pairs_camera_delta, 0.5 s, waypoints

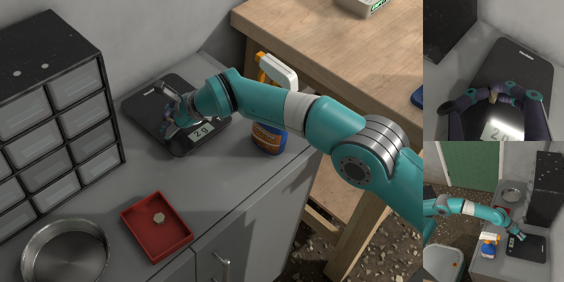R -97 -46 965, -55 17 82, 32 -86 39, 7, tips 0 -13 108, 10 4 108, -10 12 110. Camera 764, 2 -63 -77

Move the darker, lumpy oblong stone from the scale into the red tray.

position x=-21 y=+97 z=-73 rotation rx=-1.6 ry=-12.7 rz=-18.6 grip=-7 thumb thumb_x=+0 thumb_y=+4 thumb_z=-2 index index_x=+0 index_y=-1 index_z=-1 middle middle_x=+0 middle_y=-7 middle_z=-4
